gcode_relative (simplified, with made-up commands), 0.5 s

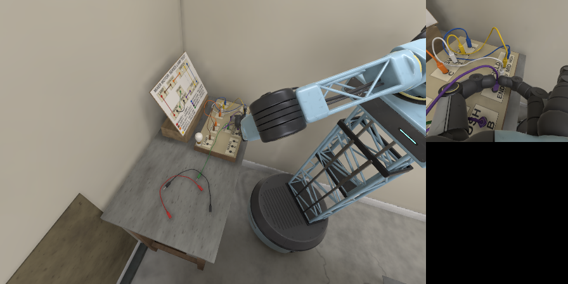R 372 -447 886, -26 -84 -47, -96 27 5, 2, tips 0 -15 158, 30 125 157, 0 11 161, -30 125 157. Base. Camera 820 333 1732, -20 -58 -79, -96 26 6

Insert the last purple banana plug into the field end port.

G91 G1 X0.4 Y0.1 Z-7.5 A0.0 B0.0 C0.0 S0.0
M100 (thumb) 0.0 12.4 -7.7
M100 (index) 0.0 -12.4 10.7
M100 (middle) 0.0 -19.4 -14.3
M100 (ring) 0.0 -12.5 10.7
